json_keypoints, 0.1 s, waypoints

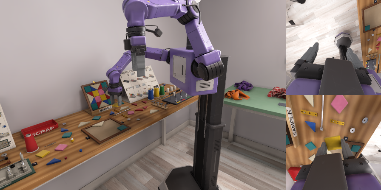R 529 -163 122, 0 -1 -100, -79 62 0, 48. L 450 364 450, 0 0 -100, 0 -100 0, 94. Base. Camera 564 1005 577, -18 -93 -33, -98 21 -5
{"right": {"points": [529.4, -162.2, 241.5, 555.7, -184.1, 121.5, 502.0, -142.1, 121.5]}, "left": {"points": [449.9, 364.3, 569.5, 449.9, 307.3, 449.5, 450.0, 421.3, 449.6]}, "base": [0.0, 0.0, 0.000]}

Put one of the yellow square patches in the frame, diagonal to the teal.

{"right": {"points": [547.7, -110.4, 225.2, 576.9, -115.4, 105.1, 517.3, -105.5, 105.4]}, "left": {"points": [449.1, 364.0, 570.1, 449.1, 307.0, 450.1, 449.2, 421.0, 450.1]}}
